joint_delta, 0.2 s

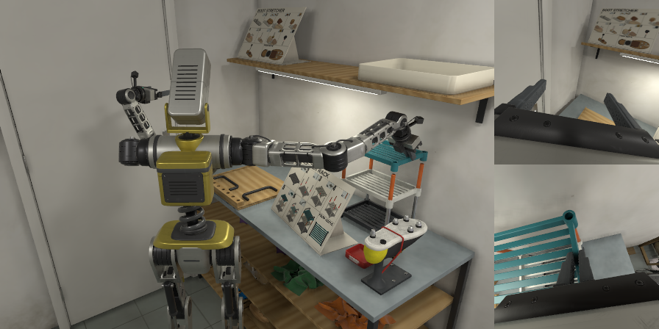R joints 85 114 -68 60 83 -69 1, 167 -842 362, 35 -49 -80, -82 -57 -1, 10. L joints 63 -2 20 124 31 -109 -17, 491 220 575, 90 -43 -7, -43 -90 -7, 110. Torso joints 481. Base. Camera -1224 -275 914, 92 5 -38, 4 -100 -3

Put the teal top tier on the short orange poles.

R504501494501505503501490 B500500500
